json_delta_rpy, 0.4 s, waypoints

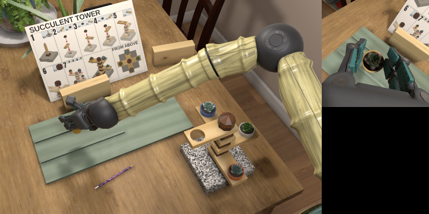R 865 200 165, 66 31 -69, 42 -91 -1, 51. Camera 94 272 1123, 56 -29 -78, -43 -90 2

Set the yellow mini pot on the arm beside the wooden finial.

{"arm": {"position": {"x": -68.3, "y": -100.3, "z": 73.4}, "rotation": {"roll": 0.2, "pitch": 0.2, "yaw": -25.4}, "grip": 0.36}}
